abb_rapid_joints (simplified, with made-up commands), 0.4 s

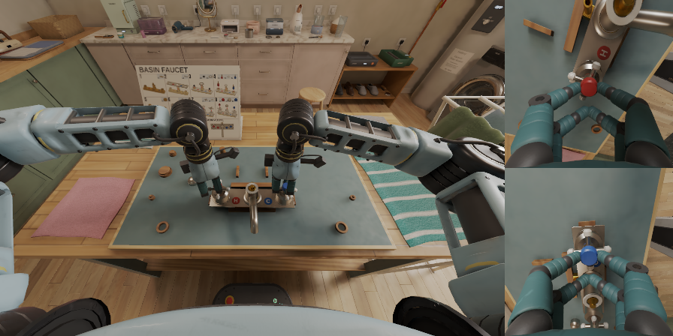R joints 82 36 -80 115 -94 98 83, 399 -85 117, 0 0 -100, -100 8 0, 17, tips 18 -16 130, 19 17 131, -19 6 126, -19 -4 126. L joints 103 43 -101 119 -83 84 -85, 394 117 119, -1 0 -100, -94 -34 0, 17, tips 19 17 130, 19 -17 131, -19 -5 126, -19 4 126. Torso joints 700. Base. Head 0 51. Camera 130 -1 534, 63 0 -78, 0 -100 0
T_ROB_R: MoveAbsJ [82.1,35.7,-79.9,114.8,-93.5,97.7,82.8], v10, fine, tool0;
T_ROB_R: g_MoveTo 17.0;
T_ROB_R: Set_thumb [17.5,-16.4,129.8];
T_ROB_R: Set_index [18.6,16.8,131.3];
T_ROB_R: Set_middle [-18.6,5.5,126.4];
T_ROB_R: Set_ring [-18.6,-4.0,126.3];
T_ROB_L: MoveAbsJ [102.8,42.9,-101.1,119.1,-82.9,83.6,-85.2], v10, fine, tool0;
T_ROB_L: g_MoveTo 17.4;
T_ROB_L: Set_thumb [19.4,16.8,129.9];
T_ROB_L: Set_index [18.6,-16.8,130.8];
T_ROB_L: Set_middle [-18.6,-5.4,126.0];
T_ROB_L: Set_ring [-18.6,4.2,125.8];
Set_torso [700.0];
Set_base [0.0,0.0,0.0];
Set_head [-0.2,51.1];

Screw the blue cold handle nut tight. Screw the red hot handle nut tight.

T_ROB_R: MoveAbsJ [82.2,35.5,-79.9,114.7,-93.5,97.8,83.4], v10, fine, tool0;
T_ROB_R: g_MoveTo 2.2;
T_ROB_R: Set_thumb [18.6,11.6,114.8];
T_ROB_R: Set_index [17.6,-27.2,99.4];
T_ROB_R: Set_middle [-18.6,-22.5,104.7];
T_ROB_R: Set_ring [-18.6,24.3,105.1];
T_ROB_L: MoveAbsJ [102.7,42.9,-101.1,118.3,-82.8,83.8,-98.0], v10, fine, tool0;
T_ROB_L: g_MoveTo 2.7;
T_ROB_L: Set_thumb [18.9,-12.4,113.4];
T_ROB_L: Set_index [18.6,25.1,100.9];
T_ROB_L: Set_middle [-18.6,22.9,104.6];
T_ROB_L: Set_ring [-18.6,-24.1,104.4];
Set_base [-0.1,-0.1,0.0];
